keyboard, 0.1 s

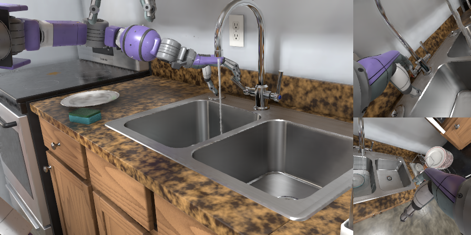R -111 31 723, 0 100 0, 99 0 -12, 96, tips 15 -12 123, 21 106 124, 4 106 125, -13 107 122. L 146 294 1169, 47 88 6, -88 47 1, 70, tips 15 -4 124, 21 -89 125, 4 -89 125, -13 -90 122. Camera 1261, -2 32 95, 100 7 0

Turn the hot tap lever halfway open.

L> x1
